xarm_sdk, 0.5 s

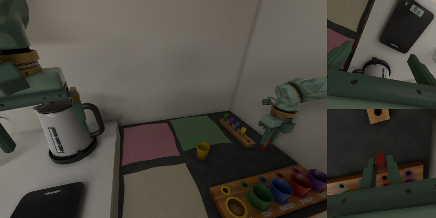R 329 -598 979, 1 -1 -100, -25 -97 1, 21. L 453 58 1183, 0 0 -100, 0 100 0, 110. Base. Head -28 30. Camera 160 -43 1363, 76 -41 -50, -47 -88 0
right.set_servo_cartesian([328.5, -597.6, 979.2, 179.5, -0.5, -14.6])
right.set_gripper_position(159)
left.set_servo_cartesian([453.0, 57.5, 1183.0, -180.0, 0.0, -179.9])
left.set_gripper_position(850)
base.move(0.0, 0.0, 0.0)
head.move(-28.0, 30.0)

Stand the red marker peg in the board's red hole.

right.set_servo_cartesian([264.7, -572.4, 977.1, 179.6, -0.2, -14.6])
right.set_gripper_position(114)
